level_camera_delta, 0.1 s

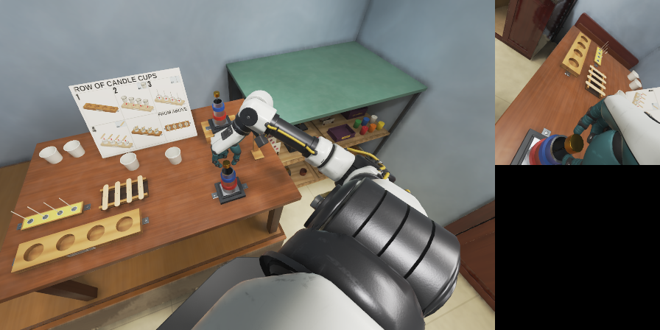R -69 546 434, 1 100 1, -97 1 -24, 17, tips 15 25 124, 15 69 125, 6 44 73, -10 40 65, -22 40 58. Base. Head -45 52. Camera 721, 0 79 62, 100 0 0

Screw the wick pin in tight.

R499499500499456500501t500500500i500500500m500500500r500500500l500500501 B500500500
